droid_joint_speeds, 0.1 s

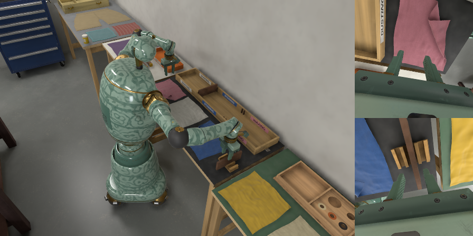R joints 62 109 -58 107 128 -95 30, 341 -571 99, 0 -1 -100, -2 -100 1, 42. L joints 119 51 -93 126 139 -112 23, 418 197 153, 0 0 -100, -100 -2 0, 46. Torso joints 216. Base. Camera -321 -1174 1155, 37 63 -68, 86 -50 1

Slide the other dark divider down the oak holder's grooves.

[-0.05, -0.10, -0.20, -0.06, -0.23, 0.30, -0.13, 0.62, 0.00, 0.01, 0.00, 0.01, 0.00, 0.00, 0.00, 0.58, 0.000, 0.000, 0.000, 0.00]
